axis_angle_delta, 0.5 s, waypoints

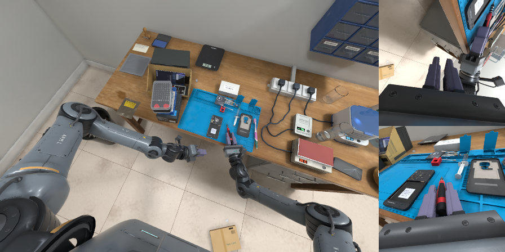R 521 -115 23, 90 38 -21, 39 -92 0, 19. L 373 -1 27, 36 -68 -64, 42 -50 76, 12. Camera 213 19 801, 34 12 -93, 34 -94 0

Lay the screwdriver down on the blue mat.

right position: 0.1 0.1 -0.3; rotation: 0.20 -0.48 -0.85 0.1; gripper: 3.5
left position: 0.0 0.0 0.0
